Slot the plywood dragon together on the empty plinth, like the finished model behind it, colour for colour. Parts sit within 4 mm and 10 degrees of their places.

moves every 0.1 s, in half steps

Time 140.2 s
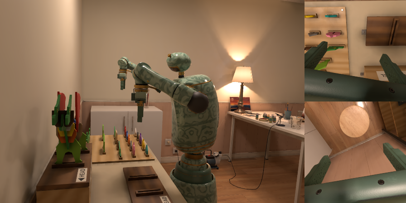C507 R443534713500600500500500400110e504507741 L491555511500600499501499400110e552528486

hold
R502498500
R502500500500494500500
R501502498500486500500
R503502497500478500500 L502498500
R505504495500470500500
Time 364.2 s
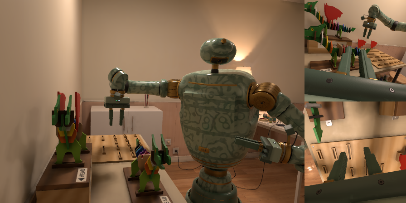C507 R460561507497600498407497464035e458520578 L576554440406483529530499596017e684568469

R399520542500508502500
R399518540500508502500
R398518539500508502500
R396518537499508502500
R395520535499508502500
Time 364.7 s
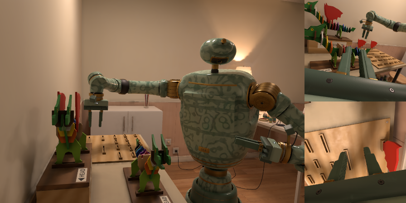C507 R433566518497600498404496471035e459521586 L576554440406483529530499596017e684568469

R395522535500508502500
R397522533500506502500
R396524531500506502500
R402524527499506502500
R438518517
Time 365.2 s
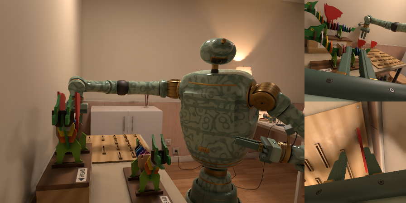C507 R407573526497600498403497476035e458522581 L576554440406484529530499596017e684568469

R479510505
hold
R501500498
hold
hold
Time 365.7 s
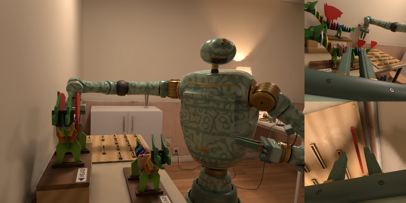C507 R406574526496600498403496476035e458523580 L576554440406483529530499596017e684568469

R501516496
R503532493
R501540496502502500500
R500536498
R500524500500500502500
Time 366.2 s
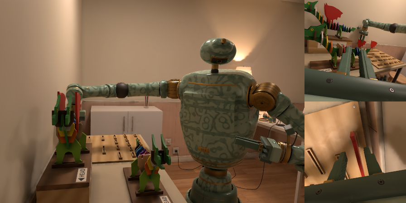C507 R406582525496600499403496477035e458526578 L576554440406483529530499596017e684568469

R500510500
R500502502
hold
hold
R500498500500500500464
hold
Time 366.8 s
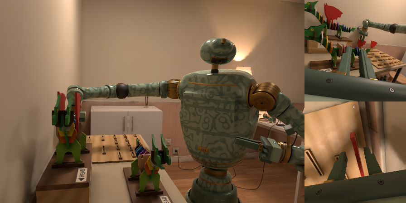C507 R406583525495600499403495477031e458527579 L576554440406483529530499596017e684568469

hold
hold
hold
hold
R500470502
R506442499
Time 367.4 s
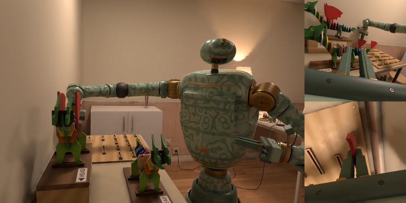C507 R406579525495600498403495477006e458526579 L576554440406484529530499596017e684568469

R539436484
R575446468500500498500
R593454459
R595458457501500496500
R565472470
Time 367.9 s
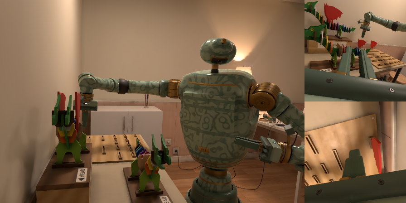C507 R425566517496600499403496477000e458520582 L576554440406483529530499596017e684568469

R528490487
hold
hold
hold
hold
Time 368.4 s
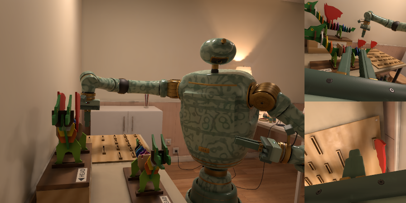C507 R426566516497600499403497477000e458520582 L576554440406483529530499596017e684568469

hold
R530504524500500500536
R552510547
R516516552499500502500
R460522540
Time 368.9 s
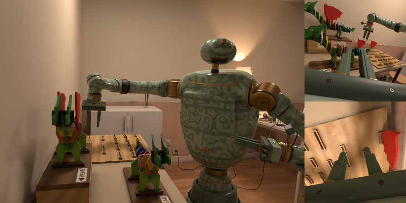C507 R430568524496600498403495477036e460521591 L576554441406483529530500596017e684568469

R421522521
R407516508
R403512498
R408512495500500502500
R441510495
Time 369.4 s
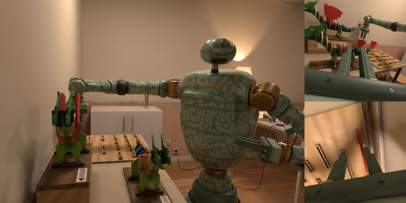C507 R407573525497600498403497477036e458522581 L576554440406484529530499596017e684568469

R477508499
hold
hold
hold
hold
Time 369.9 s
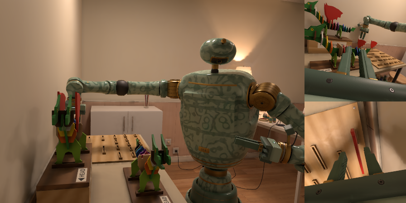C507 R406574525496600498403496477036e458522579 L576554440406483529530499596017e684568469

hold
R500518502
R500536502
R499542502
R499534502
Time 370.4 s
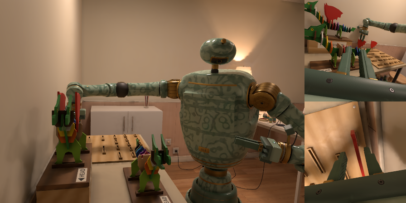C507 R406581525496600499403496477036e458525579 L576554440406483529530499596017e684568469

R500522500
R500512500
hold
hold
R502498500498500500464
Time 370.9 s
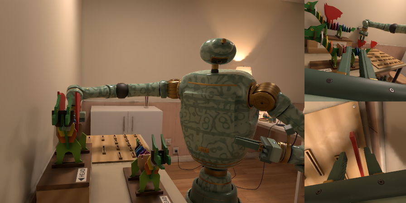C507 R406583525496600498403496477035e458526578 L576554440406483529530499596017e684568469

hold
hold
R500500502
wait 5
R500502502
hold
hold
R500490502
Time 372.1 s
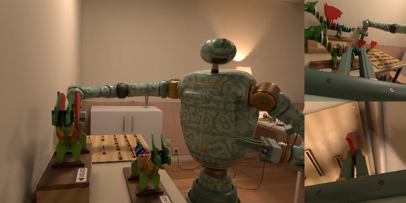C507 R406583525496600497403495477006e458526579 L576554440406483529530499596017e684568469

R500476502
R500454502
R508440498
R539448483
R575464468
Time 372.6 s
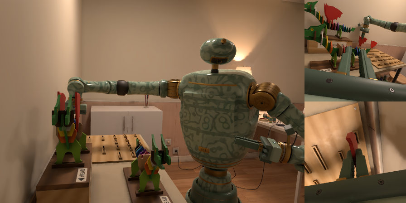C507 R409572524495600497403495477006e458522581 L576554440406483529530499596017e684568469

R593468459501500498500
R597462457
R598464452501500496500
R599470450
R598472446
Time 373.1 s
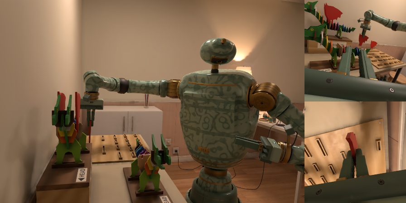C507 R434564512497600499403497477006e458519581 L576554440406483529530499596017e684568469

R597474442
R594476439499500496500
R594476437
R592474435501500496500
R589472434
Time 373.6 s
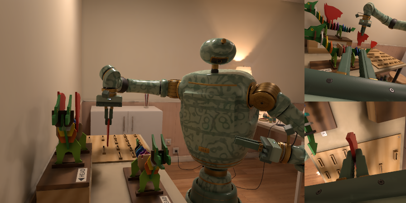C507 R458557496499600499403498477006e458517568 L576554440406483529530499596017e684568469

R584474431e514494419
R581472425500498498500
R579472424
R574470421500500498500
R571472417
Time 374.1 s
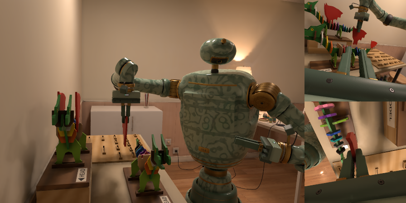C507 R479550476501600500403501476006e464513545 L576554440406483529530499596017e684568469

R566472414500500498500
R559472410
R552476406500500498500
R544486399
R537498403498500499500
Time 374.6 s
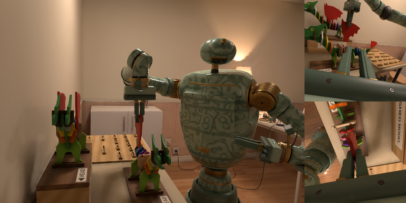C507 R494544452503600501403503476006e481506521 L576554440406483529530499596017e684568469

R522508437
R507510478e520514479
R496506499
hold
hold
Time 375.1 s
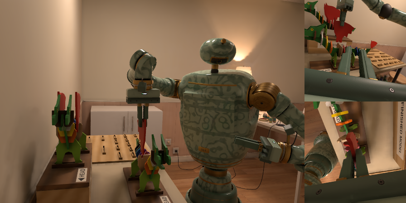C507 R497546444503600500403503476006e489508514 L576554440406484529530499596017e684568469

hold
R499502502500500498500
R496506501
R498512500
R500518500
